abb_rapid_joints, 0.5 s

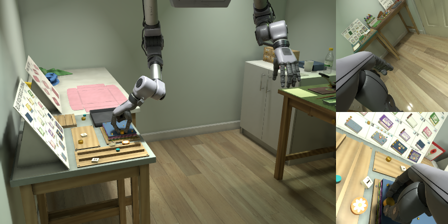R joints -31 -4 90 -44 -70 116, 165 -350 45, 1 0 -100, -14 -99 0, 14, tips 15 33 124, 22 62 125, 5 61 124, -12 43 56, -28 40 51. L joints -56 25 143 -1 -51 26, 217 314 266, 0 0 -100, -100 0 0, 96, tips 15 12 123, 26 -105 124, 5 -106 125, -16 -106 122, -40 -102 103. Torso joints 784. Base. Camera 1489 -252 595, -94 7 -33, 8 100 0
T_ROB_R: MoveAbsJ [-30.5,-4.0,89.8,-43.6,-69.7,115.8], vmax, fine, tool0;
T_ROB_R: g_MoveTo 13.5;
T_ROB_R: Set_thumb [14.7,32.8,123.7];
T_ROB_R: Set_index [21.8,61.6,125.0];
T_ROB_R: Set_middle [5.0,61.0,124.3];
T_ROB_R: Set_ring [-11.8,42.9,56.0];
T_ROB_R: Set_little [-27.8,40.4,51.1];
T_ROB_L: MoveAbsJ [-55.5,25.4,143.1,-1.5,-50.9,26.3], vmax, fine, tool0;
T_ROB_L: g_MoveTo 96.0;
T_ROB_L: Set_thumb [15.0,12.0,123.1];
T_ROB_L: Set_index [25.9,-105.4,124.4];
T_ROB_L: Set_middle [5.0,-106.2,125.3];
T_ROB_L: Set_ring [-16.1,-106.3,121.7];
T_ROB_L: Set_little [-39.7,-102.0,103.2];
Set_torso [784.0];
Set_base [0.0,0.0,0.0];

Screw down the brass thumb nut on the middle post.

T_ROB_R: MoveAbsJ [-16.4,2.2,86.0,-11.5,-104.0,158.4], vmax, fine, tool0;
T_ROB_R: g_MoveTo 0.3;
T_ROB_R: Set_thumb [17.0,44.8,120.0];
T_ROB_R: Set_index [20.8,55.6,123.0];
T_ROB_R: Set_middle [5.0,57.9,123.4];
T_ROB_R: Set_ring [-11.7,43.0,56.1];
T_ROB_R: Set_little [-27.6,40.5,51.1];
T_ROB_L: MoveAbsJ [-55.6,25.5,143.2,-1.4,-50.9,26.4], vmax, fine, tool0;
Set_base [0.1,0.0,0.0];
